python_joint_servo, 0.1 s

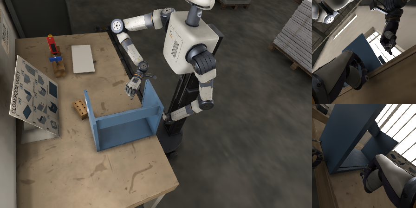R joints 66 29 -126 122 -32 -59 103, 369 39 915, 32 34 -88, 62 63 47, 0, tips 21 44 80, 17 46 124, 6 44 74, -10 40 66, -22 39 60. L joints -26 5 -21 65 13 96 -18, 284 153 861, 100 3 8, 8 1 -100, 0, tips 18 -36 105, 19 -56 108, 7 -45 62, -10 -42 56, -22 -42 51. Torso joints 816. Base. Camera 678 820 1888, -35 -54 -76, -92 37 16
right.servo_j([1.145, 0.509, -2.200, 2.133, -0.551, -1.022, 1.805])
right.gripper.move(0.000)
right.move_thumb(0.021, 0.044, 0.080)
right.move_index(0.017, 0.046, 0.124)
right.move_middle(0.006, 0.044, 0.074)
right.move_ring(-0.010, 0.040, 0.066)
right.move_little(-0.022, 0.039, 0.060)
left.servo_j([-0.461, 0.090, -0.363, 1.130, 0.232, 1.683, -0.310])
left.gripper.move(0.000)
left.move_thumb(0.018, -0.036, 0.105)
left.move_index(0.019, -0.056, 0.108)
left.move_middle(0.007, -0.045, 0.062)
left.move_ring(-0.010, -0.042, 0.056)
left.move_little(-0.022, -0.042, 0.051)
torso.move(0.816)
base.move(0.000, 0.000, 0.000)

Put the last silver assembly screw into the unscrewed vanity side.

right.servo_j([1.144, 0.509, -2.200, 2.133, -0.553, -1.023, 1.805])
right.move_index(0.017, 0.049, 0.124)
right.move_middle(0.006, 0.043, 0.075)
right.move_ring(-0.010, 0.040, 0.067)
left.gripper.move(0.011)
left.move_thumb(0.018, -0.028, 0.107)
left.move_index(0.018, -0.064, 0.107)
left.move_middle(0.007, -0.044, 0.067)
left.move_ring(-0.010, -0.041, 0.059)
left.move_little(-0.022, -0.041, 0.054)
